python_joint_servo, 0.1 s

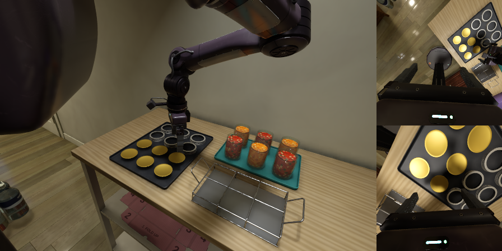R joints 46 66 -74 107 -70 -23 35, 370 -296 105, 0 0 -100, 100 1 0, 110. L joints 160 9 -133 120 -31 47 -160, 375 32 438, 0 0 -100, 0 -100 0, 110. Torso joints 933. Base. Camera -192 -202 476, 85 -21 -48, -22 -98 3
right.servo_j([0.801, 1.144, -1.292, 1.874, -1.229, -0.409, 0.605])
right.gripper.move(0.110)
left.servo_j([2.786, 0.151, -2.326, 2.094, -0.544, 0.826, -2.798])
left.gripper.move(0.110)
torso.move(0.933)
base.move(0.000, 0.000, 0.000)

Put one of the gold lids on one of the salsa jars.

right.servo_j([0.786, 1.134, -1.300, 1.850, -1.202, -0.416, 0.583])
right.gripper.move(0.088)
